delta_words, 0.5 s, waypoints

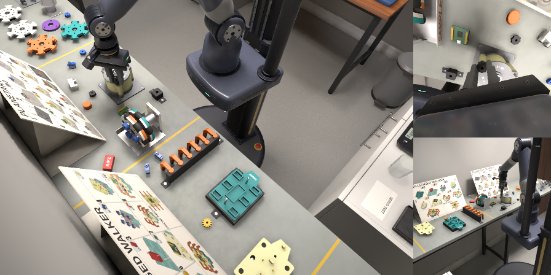R -264 709 674, 0 100 0, -98 0 18, 22. Base. Camera 1669, 5 84 54, 100 -6 0

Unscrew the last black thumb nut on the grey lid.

R down 1 ccw 59 close 22 B500500500
